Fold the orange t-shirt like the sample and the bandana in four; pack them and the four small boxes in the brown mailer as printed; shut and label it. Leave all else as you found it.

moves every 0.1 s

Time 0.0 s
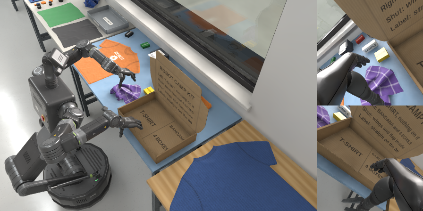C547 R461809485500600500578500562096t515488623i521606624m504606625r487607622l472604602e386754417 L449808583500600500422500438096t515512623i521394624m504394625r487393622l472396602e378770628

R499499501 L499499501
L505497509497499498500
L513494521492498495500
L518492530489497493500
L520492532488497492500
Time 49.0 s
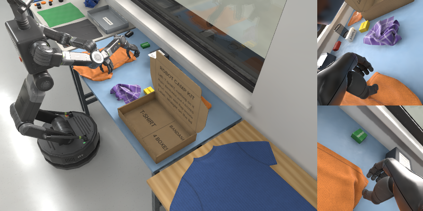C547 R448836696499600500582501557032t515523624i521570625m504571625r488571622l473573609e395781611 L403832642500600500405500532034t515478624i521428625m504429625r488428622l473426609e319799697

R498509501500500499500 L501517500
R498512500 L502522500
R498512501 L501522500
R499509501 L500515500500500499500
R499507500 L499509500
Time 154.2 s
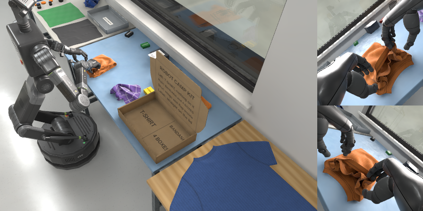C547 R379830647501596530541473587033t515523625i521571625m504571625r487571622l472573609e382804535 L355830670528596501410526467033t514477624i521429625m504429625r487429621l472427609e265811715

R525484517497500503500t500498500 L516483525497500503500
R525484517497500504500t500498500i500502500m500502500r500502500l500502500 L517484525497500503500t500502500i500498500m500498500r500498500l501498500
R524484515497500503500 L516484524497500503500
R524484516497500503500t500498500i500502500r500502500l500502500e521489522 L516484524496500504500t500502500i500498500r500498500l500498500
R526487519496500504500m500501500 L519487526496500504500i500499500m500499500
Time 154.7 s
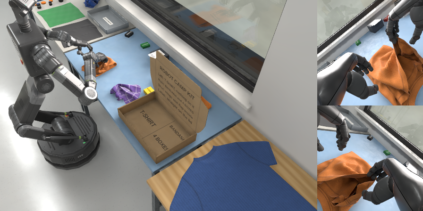C547 R392822656495597524542480589037t515521625i521573625m504573625r487574622l472576609e393800546 L363821683521598495408519465038t515479624i521427625m504427625r487426621l473424610e271803724

R529490523495500504500t500498500m500501500 L523490530496500504500i500499500m500499500
R530491525495500504500m500501500l500501500 L525492531496500504500
R531491526496500505500i500501500m500501500r500501500l500501500 L526491531495500504500t500501500i500499500m500499500r500499500l500499500
R530491525496500505500m500501500l500501500 L525491530495500505500m500499500e517484510
R528491522496501504500 L523491528496500504500
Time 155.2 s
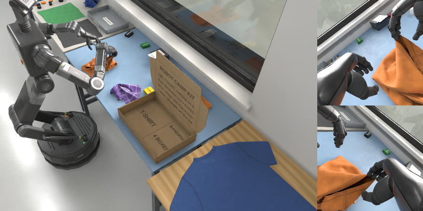C547 R408817668486598515543492590040t515519624i521575625m504575625r487575622l472577609e402794564 L376817699513598487407507464041t515481624i521425625m504425625r487425621l472423610e279796729

R517494514 L514494518498500502500
R505497504499500500500 L504497505
hold
hold
hold
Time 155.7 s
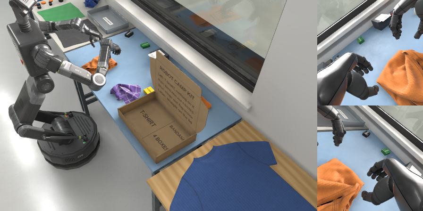C547 R413816672484598513543495590041t515519624i521575625m504575625r487576622l472577609e404792569 L380815703511598485407505464041t515481624i521425625m504425625r487424621l472422610e282794730

hold
L499500499
L498500498
hold
R499499499
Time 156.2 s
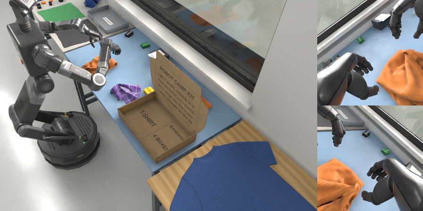C547 R413816672484598513543495590041t515519624i521575625m504575625r487576622l472577609e403793569 L380816703511598485407505464041t515481624i521425625m504425625r487424621l472422610e282794730

hold
hold
R498499501500497499500 L497499497500501501500
R496499502500494499500t500499500m500501500l500501500 L493499492501503501500
R494500503499491498500 L489499488502504501500
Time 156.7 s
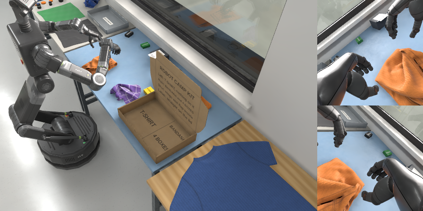C547 R412816673485598512538495592041t515519624i521575625m504576626r487576622l472578609e404792569 L378816701510599486406504467041t515481624i521425625m504425625r487424621l472422610e281794730

R492501504498488497500 L486500485502506502500
R491502505497485497500 L484501483502507502500
R491502506497484497500i500501500r500501500 L483501481502507502500
R493502505498484497500 L483502480502508503500
R493503503498483496500 L483502480503508503500
